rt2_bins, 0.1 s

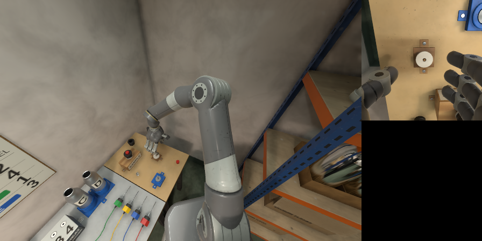R 558 199 884, -4 3 -100, -77 64 5, 70, tips 0 -48 176, 30 45 178, 0 45 178, -30 45 178. Base. Camera 22 141 1627, 71 -14 -69, -19 -98 0

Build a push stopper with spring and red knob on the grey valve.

0 128 127 128 128 128 128 138 128 128 128 128 128 128 128 128 128 128 128 128 132 128 131
